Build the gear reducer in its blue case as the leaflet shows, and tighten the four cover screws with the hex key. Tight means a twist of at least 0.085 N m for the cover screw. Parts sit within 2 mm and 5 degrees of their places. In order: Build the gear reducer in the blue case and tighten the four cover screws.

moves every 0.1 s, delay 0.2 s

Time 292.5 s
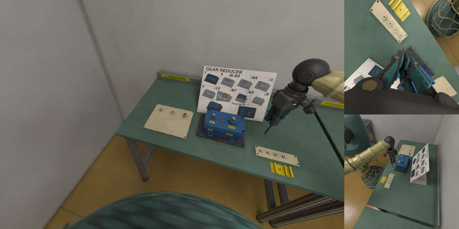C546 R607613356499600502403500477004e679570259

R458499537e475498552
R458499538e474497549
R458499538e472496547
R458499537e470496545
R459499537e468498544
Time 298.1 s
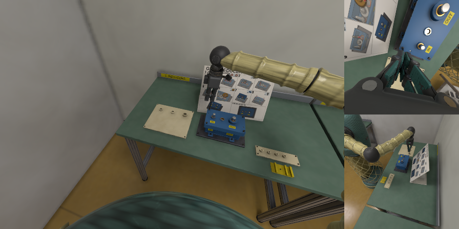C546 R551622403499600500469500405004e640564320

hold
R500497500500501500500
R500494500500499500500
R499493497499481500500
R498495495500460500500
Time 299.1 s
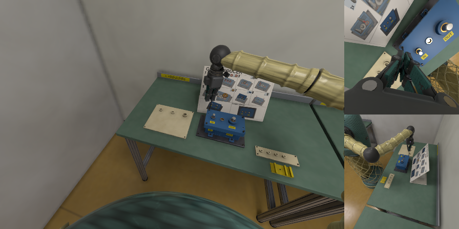C546 R551621401500600500522500402004e641565319

R504500495500449501500
R505500496500450500500e504501496
R505500498500450500500e504505497
R505499499499450500500e503505498
R506499500499450500500e502501498
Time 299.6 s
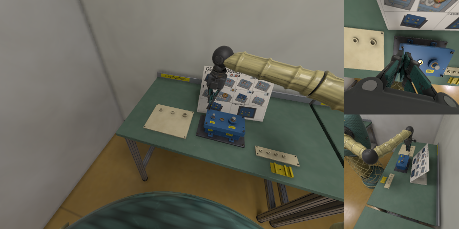C546 R553621398500600500592500461004e643566317

R505502501500450500500e502502498
R505499502500450500500e502502498
R505499503500450500500e501501499
R504500504500450500500e500503500
R503499505500450501500e500503501
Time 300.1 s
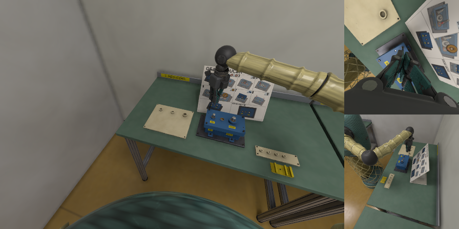C546 R556620398500600500586500551004e644567316

R502500505499450500500e498503502
R501500506500450500500e498502502
R499501506500450500500e497504503
R499498507500450500500e497500503
R498501505500450500500e496503504
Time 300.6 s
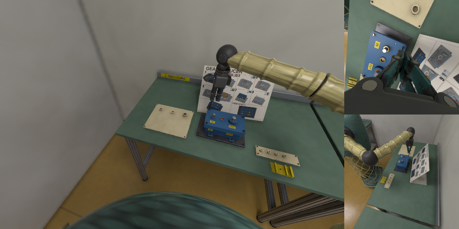C546 R558621401500600500510500600004e644569317

R497500505500450500500
R496500504500449500500
R494500504500449500500e495500504
R494499503500448500500e495503505
R494500502500448500500e496505504
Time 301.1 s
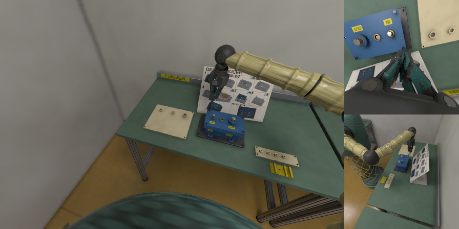C546 R556622404500600500425500566004e642570318

R494500501500449500500e496501503
R494506499499463500500
R497504500500485500500
R501503500500512500500
R505502499500536500500
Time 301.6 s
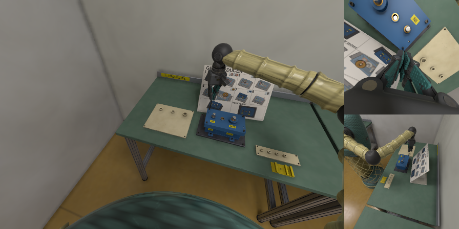C546 R553620405500600500401500484004e640569321

R506501499500548500500e504501497
R506500497500552500500e504503497
R505500496500552499500
R505500495499552500500
R504500495499551500500
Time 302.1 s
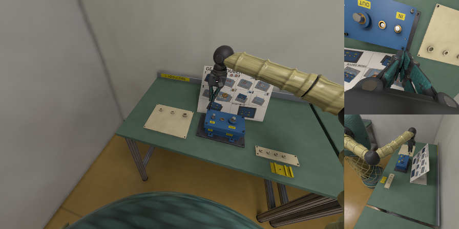C546 R555623405499600501410499544004e641572319

R502500494499551500500e503499497
R501500494499551499500e502501498
R500500494499549499500e502500498
R499500494500549500500e502498498
R498500493500549500500e503498497
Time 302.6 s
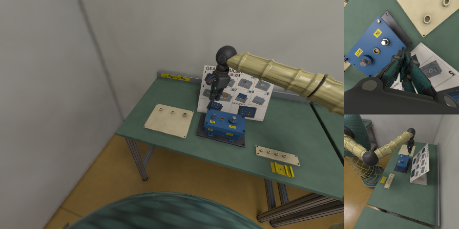C546 R557622402500600500485500599004e644569317

R497500494500550500500e501499499
R496500495499550500500
R495500496499549500500e499498501
R495500496500549500500e499499501
R494500497500550500500e498500502
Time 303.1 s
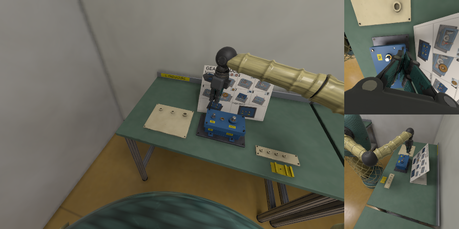C546 R557622399500600500570500572004e645568316

R494500498499550500500e497500503
R494500500499550500500e497499503
R494500501500550500500e497499503
R494500502500551500500e495497504
R494500503500552500500e495496504
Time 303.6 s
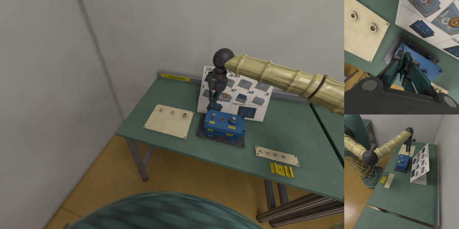C546 R554624398500600500599500487004e644569317

R495500504500552500500e495498504
R496500504500552500500e497498503
R497500505500552499500e497499503
R498500506500552499500e495497504
R499500506500552499500e496498503
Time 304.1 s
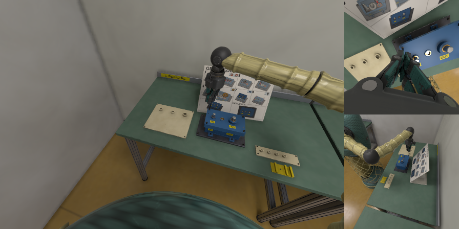C546 R551623400499600500546500411004e641567319

R501500506500551500500e497497502
R501500504500538500500e499499501
R500500501500517499500e499500501
hold
R500500500500501500500
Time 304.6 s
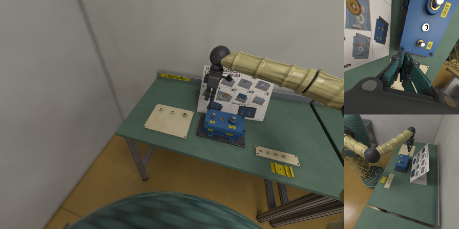C546 R551623403499600499460499408004e640566320

hold
hold
hold
R500497500500501499500
R500494499500500500500
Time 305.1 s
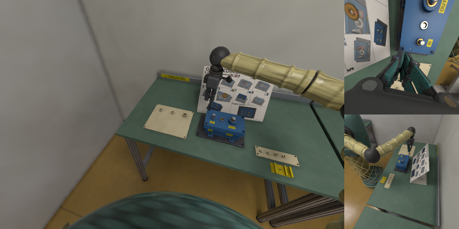C546 R551623403499600500456499410004e640566320

R499493497500481500500
R498496495500460500500
R498498494500450500500e502502498
R500499494500448500500e504506497
R502500494500448500500e504505497
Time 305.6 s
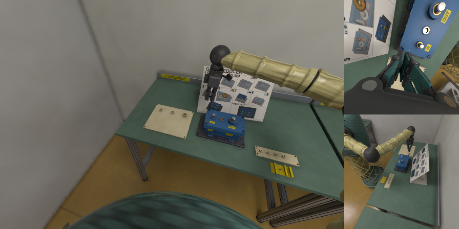C546 R551622402500600500482500402004e640565320

R503499494499448500500e504503497
R503501494499448500500e505504496
R504500496500449500500e505503496
R504500497500450500500e504501496
R505499498500450501500e504501496
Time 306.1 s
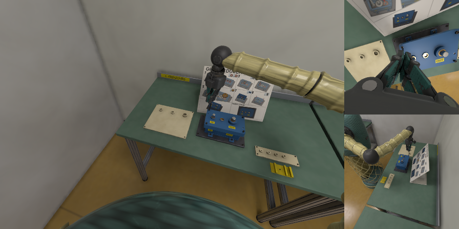C546 R552621399500600500572500430004e642568318

R506499499499450501500e503502497
R506499500499450500500e504504497
R505501501500450500500
R505500502500450500500
R505501503500450500500e501502499
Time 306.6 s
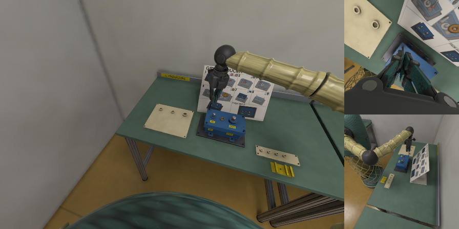C546 R555621398500600499599500516004e644568317

R504499504500450500500e500503500
R503499505500450500500e499503501
R502499505500450500500e499502501
R501500505500450500500e498502502
R500500506500450500500e497502503
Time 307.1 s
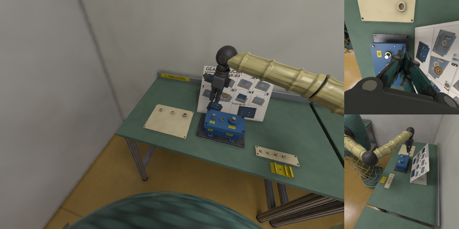C546 R557621400500600500545500589004e644570316

R499500506500450500500e496502504
R498500505500450500500e496502504
R496500505500450500500e495501504
R495500505500450500500e495500505
R495499504499449500500e495501504
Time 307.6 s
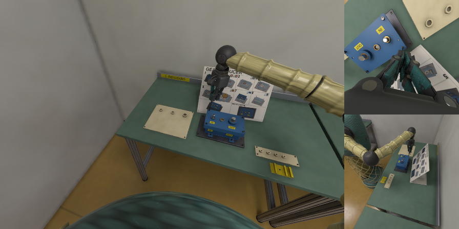C546 R557622403500600500455500589004e643572318

R494498503500448500500e495499505
R493502501500447500500e495504504
R493499501500448501500e497500503
R496505499499463500500e499504501
R498504500
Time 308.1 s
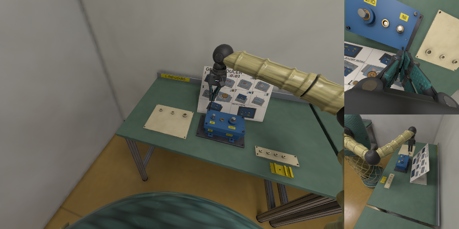C546 R554621405500600500401500514004e640571320

R501507499500512500500
R504503500501536500500
R506503500500549500500e504502496
R506503498500552500500e504503497
R506503497500553499500e504502496
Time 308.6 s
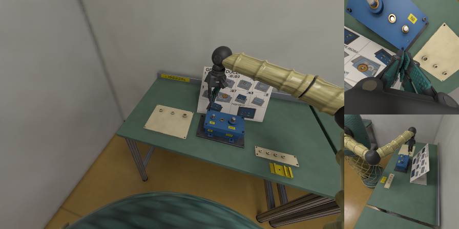C546 R554624405500600500400500506004e641572320

R505503496501553499500e505499496
R504502494500552500500e504501496
R502500494500552500500e504497497
R501500493499551499500e503499497
R500500494499550499500e503497497
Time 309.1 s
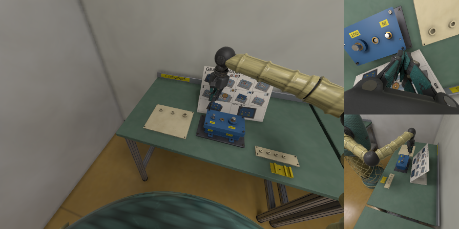C546 R557623403499600500449499586004e643572318

R499500494499549500500e503500497
R499500494500549500500e502498498
R497500494500550500500e502499498
R496500494500550500500e501499499
R495500496499549500500e499498501
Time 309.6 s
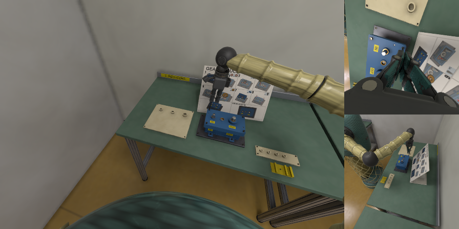C546 R557623400500600500538500592004e644570316

R495500497499550500500e497500503
R494500497499550500500e498500502
R494500498500550500500e499499501
R494500499500550500500e498498502
R494500501500550500500e495498504
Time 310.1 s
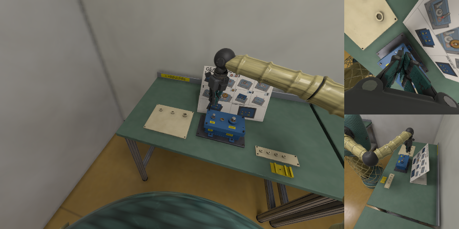C546 R555623398500600500597500524004e644570316

R494500502499551500500e495497504
R494500503500552499500e494499505
R495500504500552499500e496500504
R496500505500552500500
R497500505500552500500
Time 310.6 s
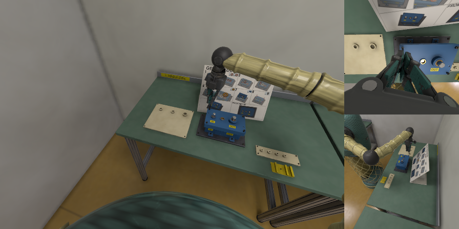C546 R552622399500600500576500435004e642568318

R498500505500552499500e496497503
R500500506500551499500e497498502
R501500506500551500500e498501502
R501500504500539500500
R500500501500518499500
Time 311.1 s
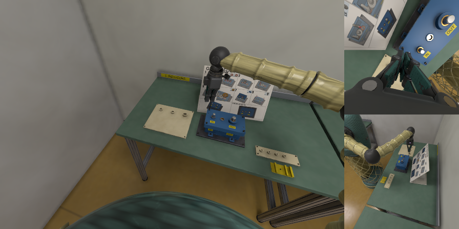C546 R551623402500600499490499401004e640567320

hold
hold
R500499500
R500496500500502500500
R500494499500500500500
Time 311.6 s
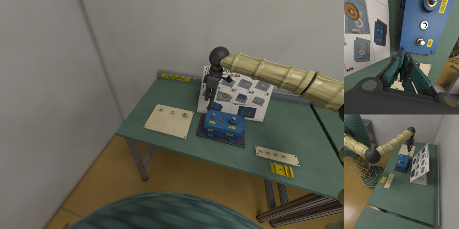C546 R551624403500600500456500410004e640568321

R499493497500481500500
R498497495500460500500
R499499494500450500500e503504498
R500499494499448500500e505506496
R502500494499448500500e503502497
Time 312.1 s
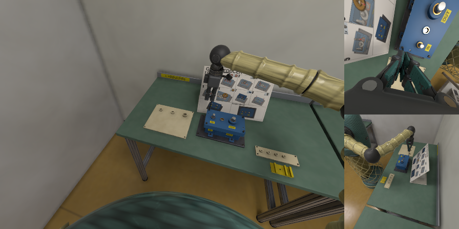C546 R550622402500600500482500402004e640567320

R503500494500448500500e504501496
R503498495500448501500e505504496
R504499495500449501500
R504501496500450500500
R505501498500450500500e503501497
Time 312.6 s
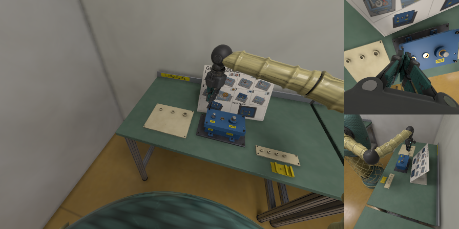C546 R552621399500600500572500430004e642568318

R506499500499450500500e503502497
R506499500499450500500e503504498
R506499501500450500500e502503498
R505500502500450500500e502501498
R505501503500450500500e501503499
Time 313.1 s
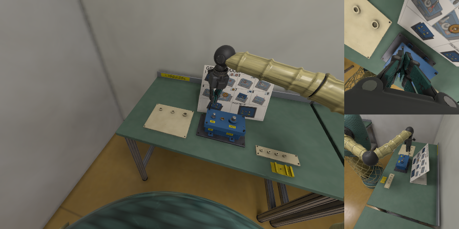C546 R555621398500600499599500516004e644570317

R504497505500450501500e500499500
R503501504499450500500e499501501
R502500505500450500500e498501502
R501500506500450500500e498501502
R500500506500450500500e497502503
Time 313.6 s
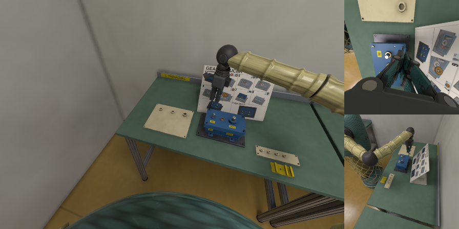C546 R557620400500600499545501589004e644569316

R499500506500449500500e497503503
R497500506500450500500e496503504
R496500505500450500500e495501504
R496500504500450500500e496500504
R495499504500449500500e495501504
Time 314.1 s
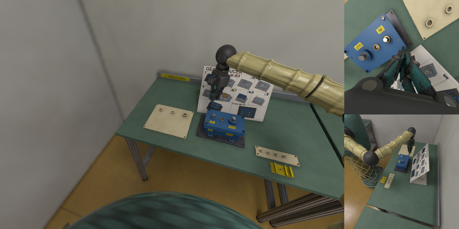C546 R557622403500600500455500589004e643572318

R494498504500448501500e495499505
R493502501499448500500e495503504
R493500501500448500500e496500504
R495505499500463500500
R498503500
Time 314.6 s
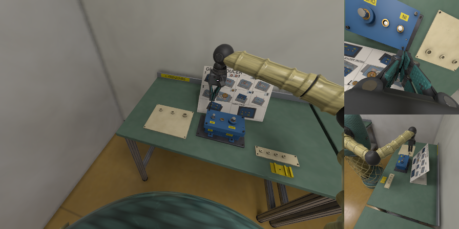C546 R555621405500600500401500515004e640571320

R501506499500512500500
R505502500500536500500
R506501499500549500500e503501497
R506500497500552500500e504502497
R505500496500551499500e503501497
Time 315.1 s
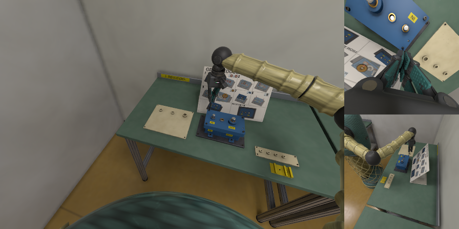C546 R554624405499600500400499506004e641573320

R505500495499551499500e504498497
R504500495499552499500e503501497
R503500494499551500500e504498497
R502501493500550500500e503500497
R500499493500550499500e503498498
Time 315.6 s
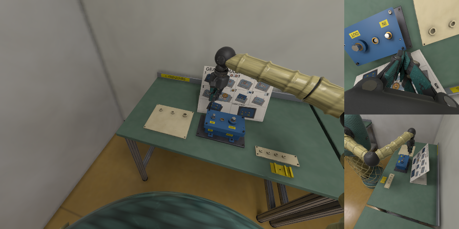C546 R557623403500600500449500586004e643572318

R499500494499550499500
R498500494499550500500
R497501494500550500500e501501499
R496499494500549499500e501501499
R496499496499549500500e499500501
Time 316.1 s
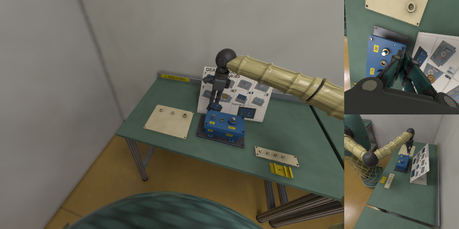C546 R557625400500600500539500592004e645573316

R495499497499550500500e498499502
R494499497499550500500
R494499498500549499500
R494499499500549500500e496498503
R493499500500551500500e496500504
